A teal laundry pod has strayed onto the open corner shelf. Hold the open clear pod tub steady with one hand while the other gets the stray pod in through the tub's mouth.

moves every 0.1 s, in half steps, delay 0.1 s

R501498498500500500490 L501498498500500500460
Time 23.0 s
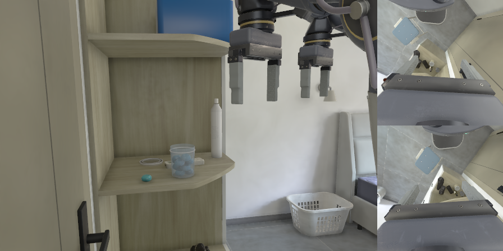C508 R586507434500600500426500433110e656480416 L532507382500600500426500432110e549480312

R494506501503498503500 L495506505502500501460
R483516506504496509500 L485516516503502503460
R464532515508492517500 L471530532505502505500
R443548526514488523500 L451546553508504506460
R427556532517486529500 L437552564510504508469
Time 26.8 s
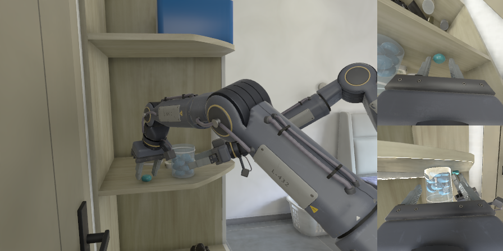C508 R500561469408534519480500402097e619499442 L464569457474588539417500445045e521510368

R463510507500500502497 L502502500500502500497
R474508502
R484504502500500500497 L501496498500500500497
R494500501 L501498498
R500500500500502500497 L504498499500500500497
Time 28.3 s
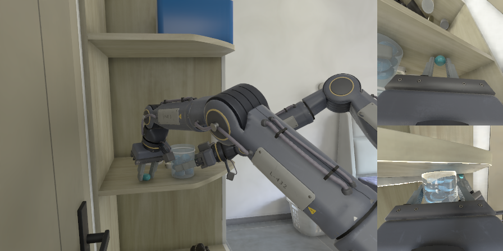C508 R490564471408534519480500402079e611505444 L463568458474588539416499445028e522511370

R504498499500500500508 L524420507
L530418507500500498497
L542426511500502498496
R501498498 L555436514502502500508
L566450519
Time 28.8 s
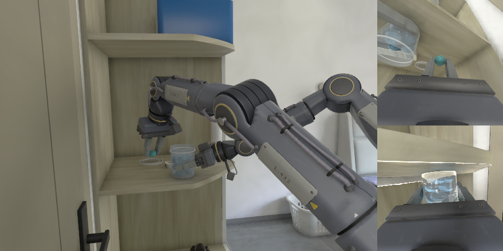C508 R490564471408534519480500402079e611505444 L472548462475588539416500446026e528508372

L574466524500500500508
L572484528
L564498526
L553506522500500500508
L536506514
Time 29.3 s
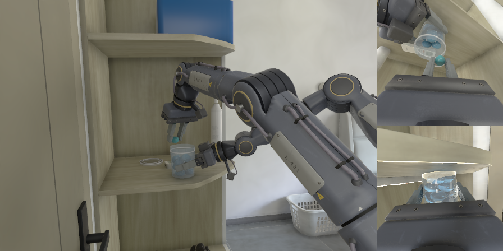C508 R490564471408534519480500402079e611505444 L490542469475588540416500446026e536504375

L518504506
L506500501
hold
hold
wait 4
L503496495
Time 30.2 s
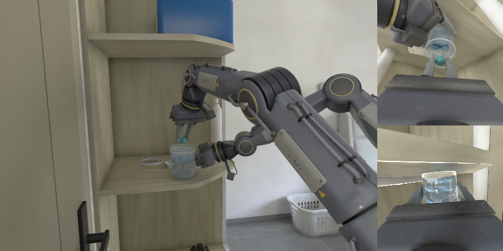C508 R490564471408534519480500402079e611505444 L493543470475588540416500446026e537504375

hold
hold
hold
L499510502
L495522505500502500500
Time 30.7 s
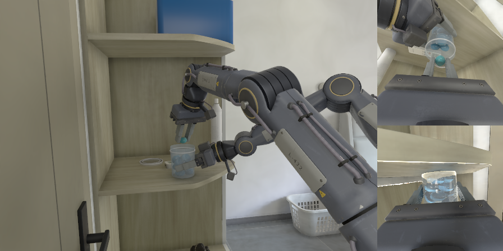C508 R490564471408534519480500402079e611505444 L493543470475588540416500446026e537504375

L496536507
L495540505
L499534502
L500520500
hold
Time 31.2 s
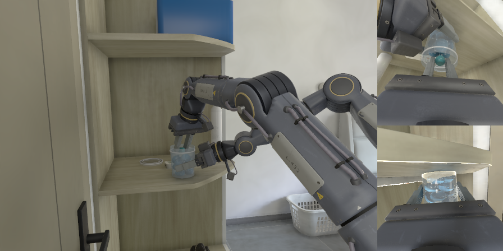C508 R490564471408534519480500402079e611505444 L492552472475588540415500447026e536506376

hold
hold
L503498497500500500512
hold
hold
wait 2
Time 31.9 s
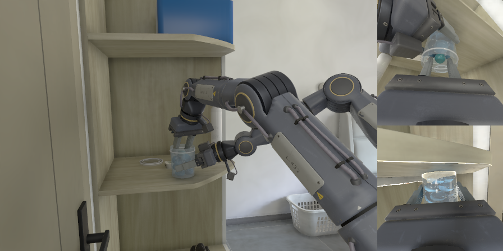C508 R490564471408534519480500402079e611505444 L492553472475588540415500447038e536506376

hold
L501496498
L501490496
R501498498500500502531 L502476493
L506462490
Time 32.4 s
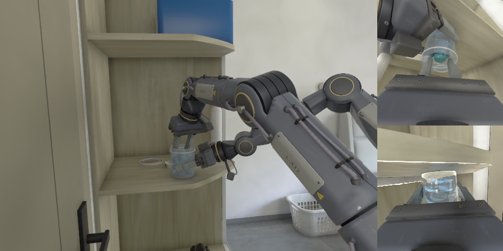C508 R490564471408534519480500402079e611505444 L492551472475588540415500447038e536506376

L505452478500500500532
L504450458
R505496497 L500460438
R517492494 L498474424
R535486492 L496488417500500500540
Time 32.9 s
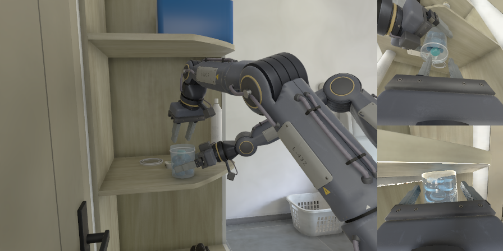C508 R492564471408534519480500402110e612504443 L492540459475588540415500447056e537495364

R556478486 L496494415500500500540
R574472482 L497498420500500500539
R590466480 L497498429
R582470480 L497498445
R560478486 L499498463
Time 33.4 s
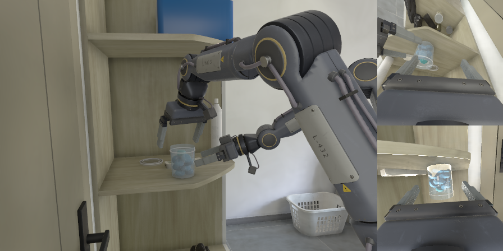C508 R511556467408533519479500402110e629493439 L491539440475588540415500447110e538486344

R531488493 L499500480
R514494497
hold
hold
hold
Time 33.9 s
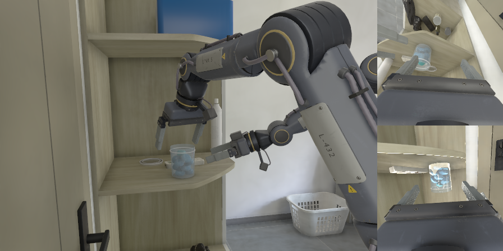C508 R515555466408534519480500402110e633492438 L490539437475588540415500447110e538486342

hold
hold
L502498500
hold
hold
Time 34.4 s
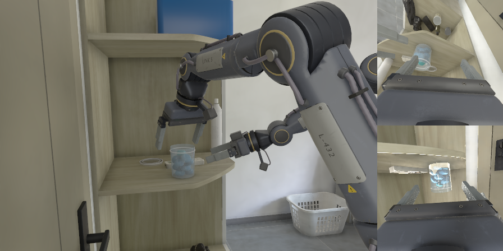C508 R515555466408534519480500402110e633492438 L491539437475588540415500447110e538486342

hold
hold
hold
hold
hold
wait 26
done
